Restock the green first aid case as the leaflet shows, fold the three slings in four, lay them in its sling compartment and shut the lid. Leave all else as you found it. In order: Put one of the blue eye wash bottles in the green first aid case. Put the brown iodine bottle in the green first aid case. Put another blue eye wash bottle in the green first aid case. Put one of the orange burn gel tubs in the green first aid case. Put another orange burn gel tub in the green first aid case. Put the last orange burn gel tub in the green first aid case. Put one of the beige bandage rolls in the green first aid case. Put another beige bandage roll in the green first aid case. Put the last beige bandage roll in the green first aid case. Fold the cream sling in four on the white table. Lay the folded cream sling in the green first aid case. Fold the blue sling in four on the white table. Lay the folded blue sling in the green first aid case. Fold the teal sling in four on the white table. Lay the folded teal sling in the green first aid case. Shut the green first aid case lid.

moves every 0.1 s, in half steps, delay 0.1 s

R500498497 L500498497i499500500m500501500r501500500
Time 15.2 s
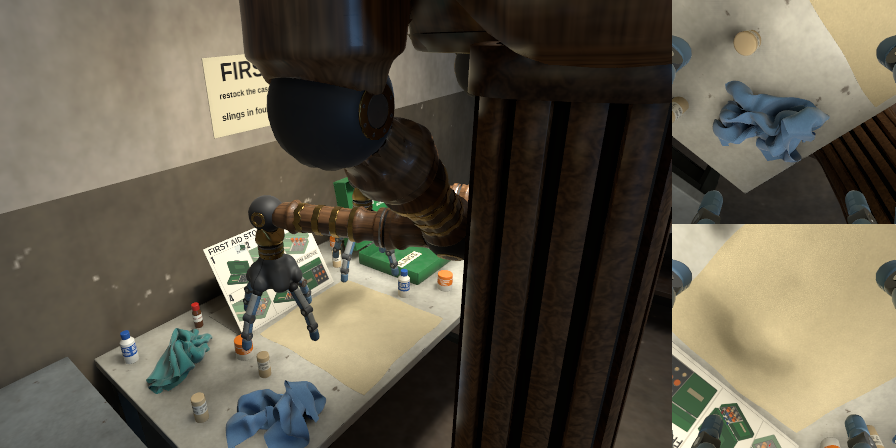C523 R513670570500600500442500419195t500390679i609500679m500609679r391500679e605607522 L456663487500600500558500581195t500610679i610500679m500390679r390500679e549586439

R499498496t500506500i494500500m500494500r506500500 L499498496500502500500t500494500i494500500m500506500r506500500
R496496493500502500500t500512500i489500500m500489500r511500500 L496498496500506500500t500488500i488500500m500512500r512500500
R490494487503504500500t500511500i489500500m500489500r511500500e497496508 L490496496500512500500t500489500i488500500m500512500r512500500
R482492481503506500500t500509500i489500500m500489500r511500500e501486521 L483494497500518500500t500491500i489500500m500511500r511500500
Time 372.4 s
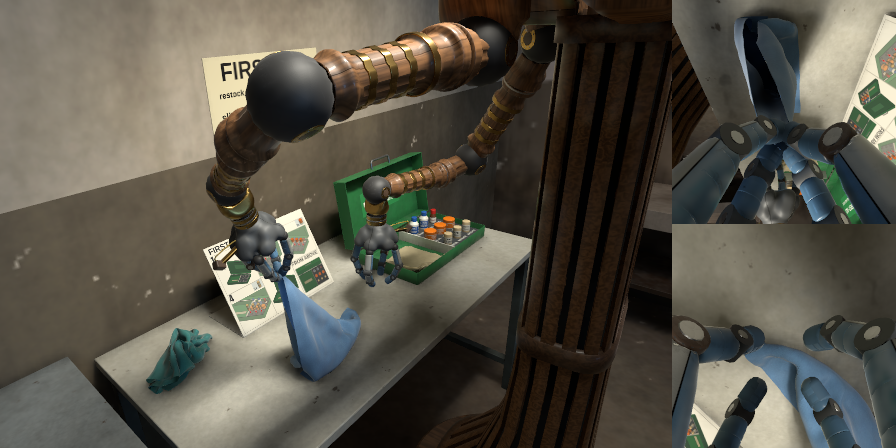C523 R522679563498600498458497409054t500463679i537500679m500537679r463500679e608607625 L456636498524591534403525501000t500509680i511502681m500490679r490499678e486518397

R489506483501504499500 L489520477
R494504489 L494512483497500503500e497500503
R500502492501502501500 L499506490
R501500496 L501500499
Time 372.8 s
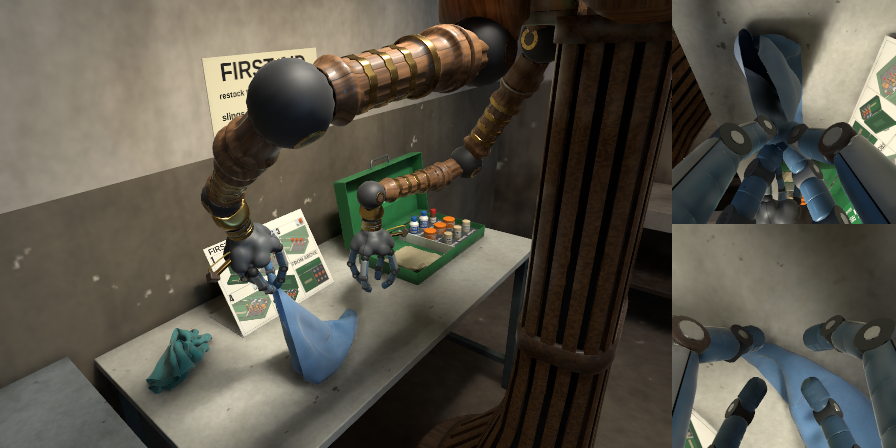C523 R519681559500600500456500410054t500463679i537500679m500537679r463500679e604608621 L453641493522592531403524499000t500509680i511502681m500490679r490499678e486520397

hold
R501498501500500500500
hold
hold
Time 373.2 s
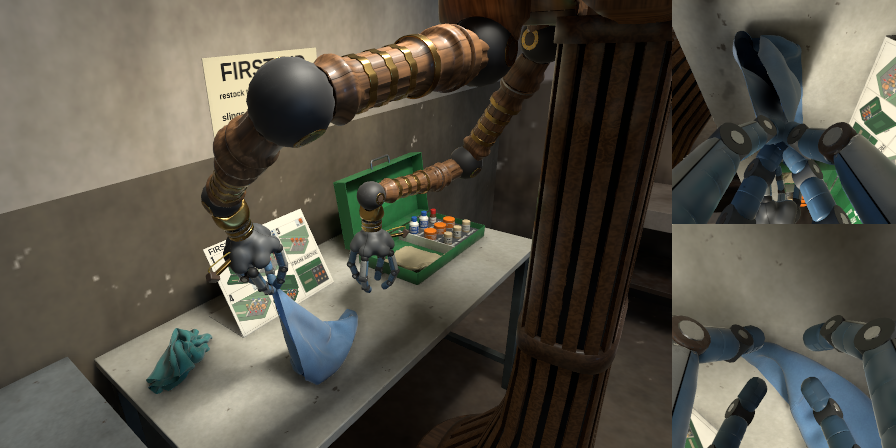C523 R519681558500600500455500410054t500463679i537500679m500537679r463500679e603608620 L453641493522593531403523499000t500509680i511502681m500490679r490499678e486520397

R501502499500502500500
R499504493500504500500
R494508486500508500500
R492514480500512500500
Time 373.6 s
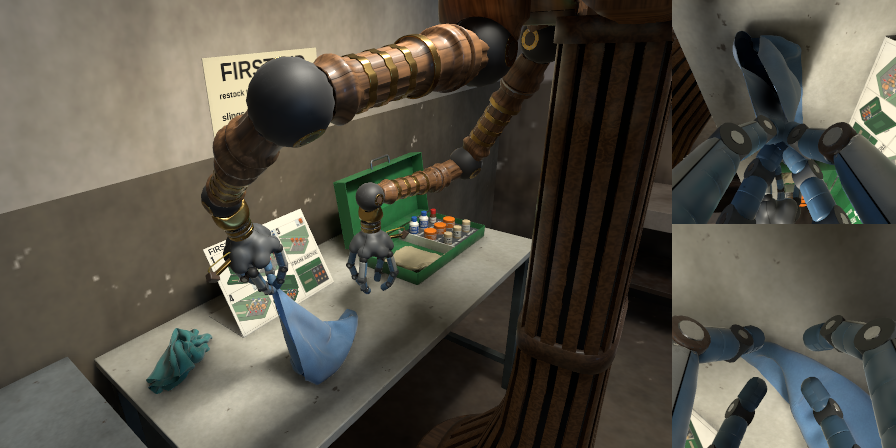C523 R518682557501600500453500412054t500463679i537500679m500537679r463500679e602608619 L453641493522593531403523499000t500509680i511502681m500490679r490499678e486520397

R487516476500516500500
R485518473501518499500
R483520472500518497500
R485520473500518500500
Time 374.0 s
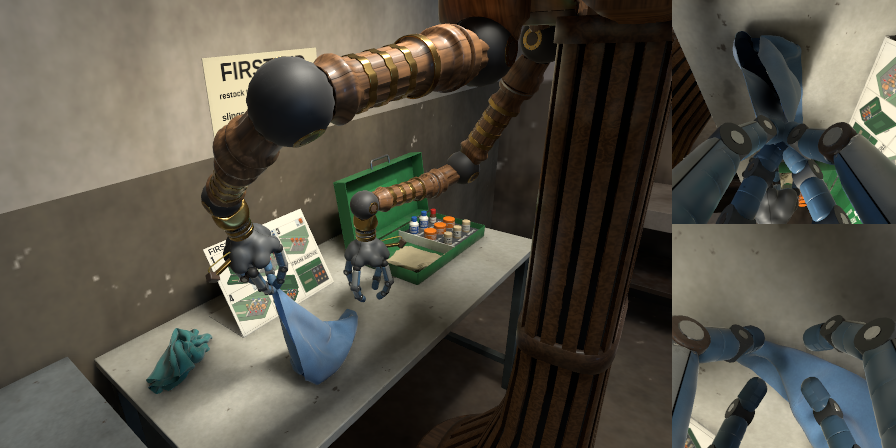C523 R515686552503600501443502418054t500463679i537500679m500537679r463500679e599610613 L453641493522593531403523499000t500509680i511502681m500490679r490499678e486520397

R485520473500518500500
R485520473500518500500 L504498501
R483518472500518500500
R483518472500518500500
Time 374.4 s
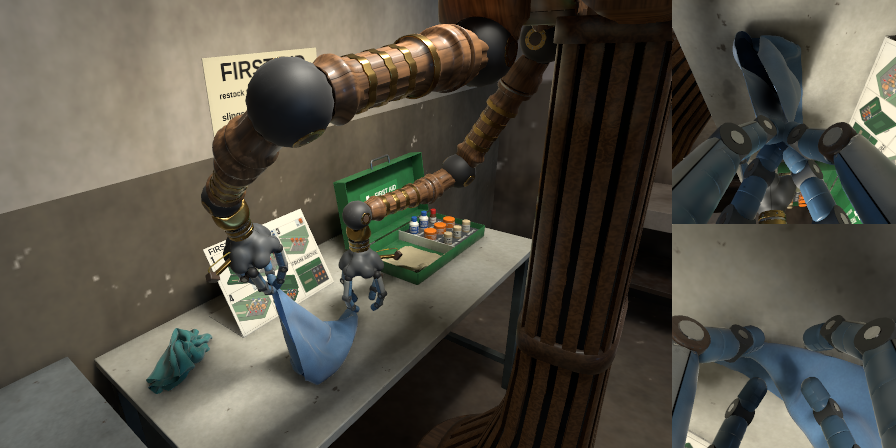C523 R511691546504600500433503426054t500463679i537500679m500537679r463500679e594610606 L453641493522593531403523499000t500509680i511502681m500490679r490499678e486520397

R485518473500520500500
R485520473499518501500
R485530476499516501500
R487538482500514500500
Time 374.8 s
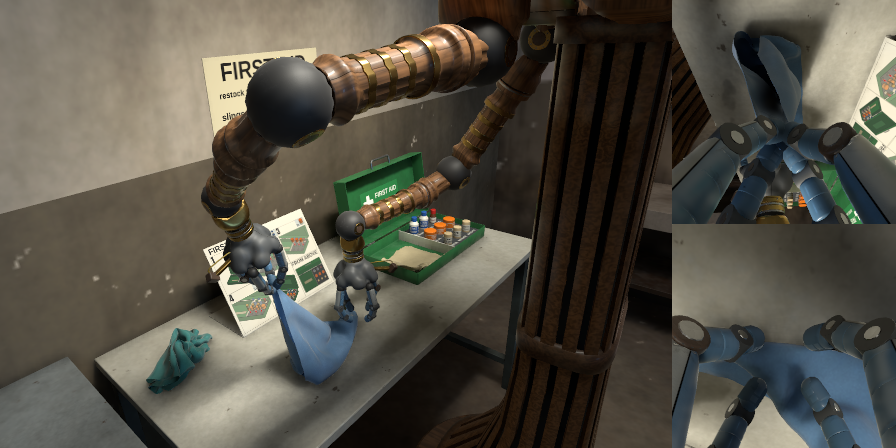C523 R507696540505600500423504437054t500463679i537500679m500537679r463500679e588610599 L453642493522593531403523499000t500509680i511502681m500490679r490499678e486520397

R492544489
R497548497
R499544501e486492489
R500538503
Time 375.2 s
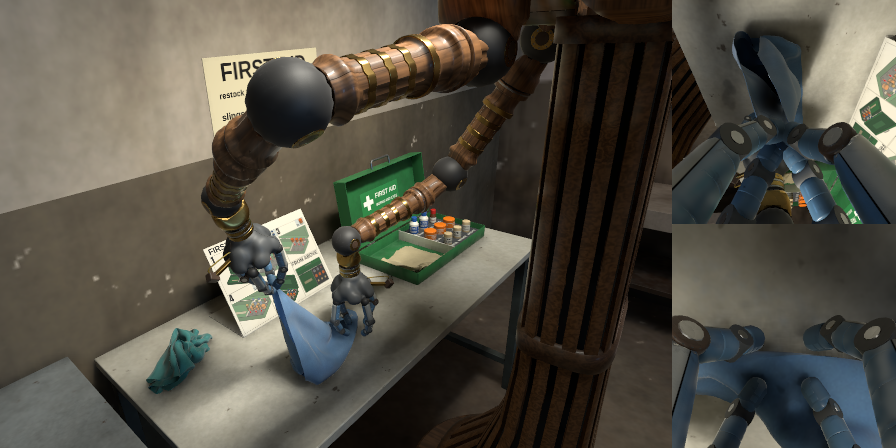C523 R504707537506600500419505442054t500463679i537500679m500537679r463500679e584609594 L453642493522593531403523499000t500509680i511502681m500490679r490499678e486520397

R500526503
R503514500
R503504500
R503500500
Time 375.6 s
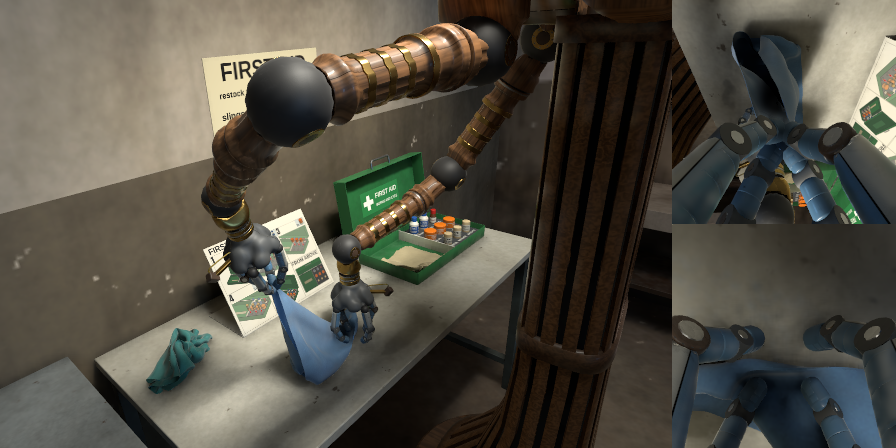C523 R504712537506600500419504442054t500463679i537500679m500537679r463500679e582608592 L453642493522593531403523499000t500509680i511502681m500490679r490499678e486520397

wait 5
R503500500
R503502500
R503502503
hold
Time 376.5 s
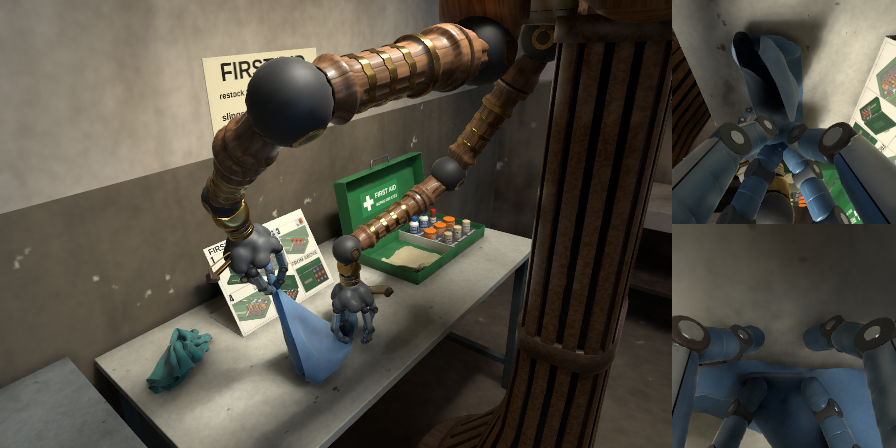C523 R504713537506600500419504442054t500463679i537500679m500537679r463500679e582608592 L453642493522593531403523499000t500509680i511502681m500490679r490499678e486520397

R503500500
R503502500
R503502500
hold
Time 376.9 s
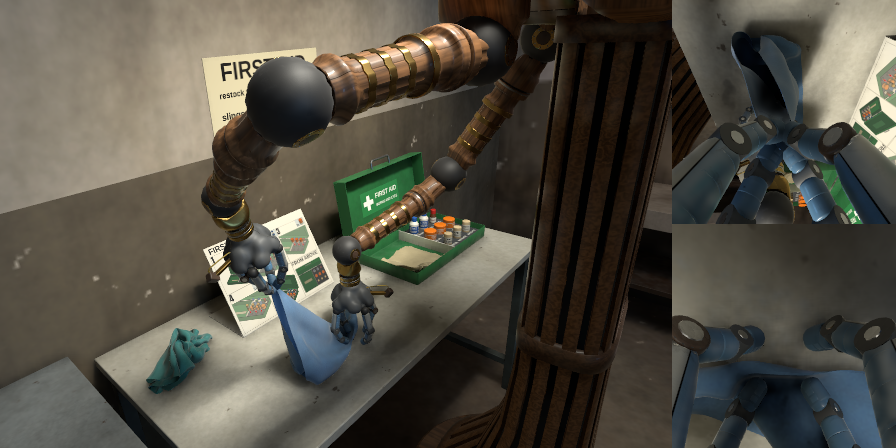C523 R504713537506600499419504441054t500463679i537500679m500537679r463500679e582608592 L453642493522593531403523499000t500509680i511502681m500490679r490499678e486520397

hold
hold
hold
R503502500
hold
R504502501
R504504501m499502500
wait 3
Rt500505500i495500500m500497501r503500501
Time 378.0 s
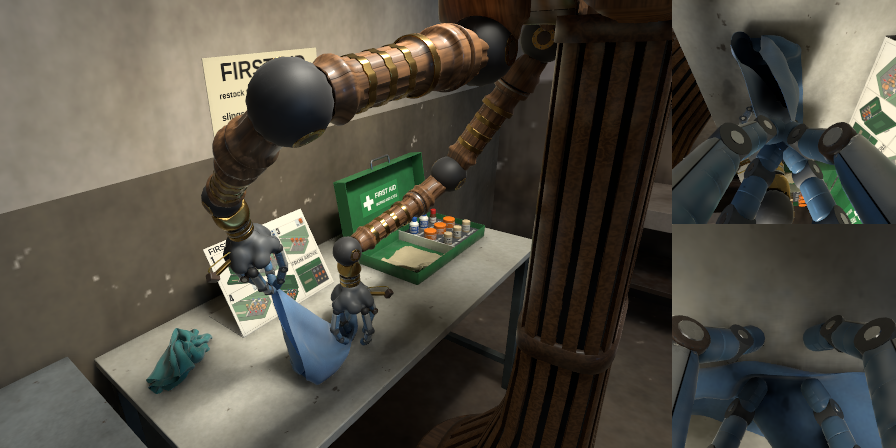C523 R504714537505600500419504442055t500463679i537500679m500537678r464500678e582608592 L453642493522593531403523499000t500509680i511502681m500490679r490499678e486520397

R503502500
R501502501t500505500i495500500m500496501r504500501
R501504501t500505500i494500500m500495500r505501500
R500504500t500505500i495500500m499495500r505501500
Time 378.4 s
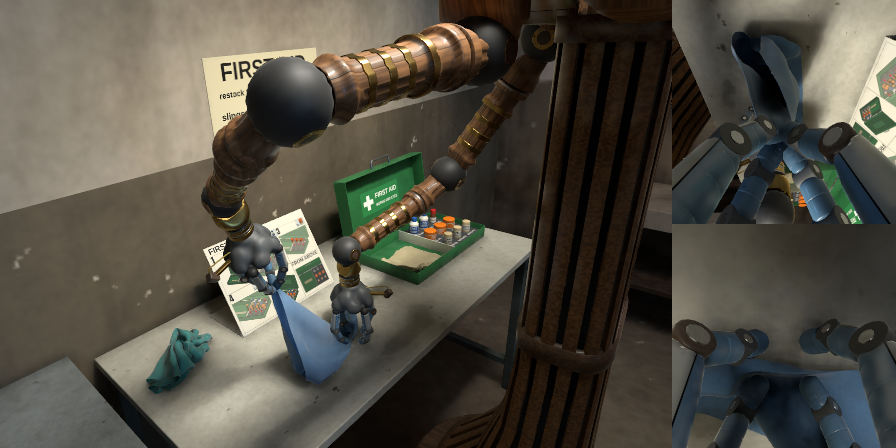C523 R503714537505600500419504442046t500468679i532500679m501534679r467499679e582608592 L453642493522593531403523499000t500509680i511502681m500490679r490499678e486520397

R500502500t500505500i494500500m499495500r505501500
R501502501t500505500i494500500m499496501r504501501
R500502503t500505500i494500500m499496501r504501501
Rt500505500i494500500m499495500r504501500
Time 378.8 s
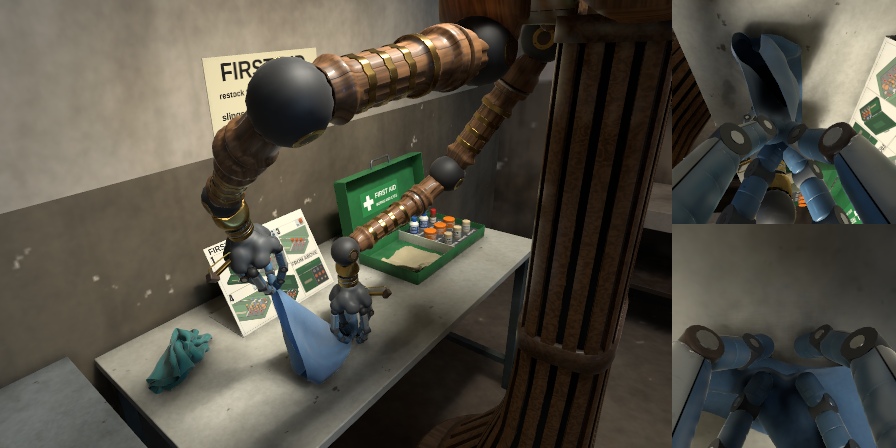C523 R502714537505600500419504441034t500475679i525500679m501528679r473499679e581607591 L453642493522593531403523499000t500509680i511502681m500490679r490499678e486520397

R500504503t500505500i494500500m499495500r505501500
Rt500505500i494500500m499494500r505501500
R501502501t500505500i494500499m499495500r504501500
R501504501t500506500i493500499m498495500r505501500
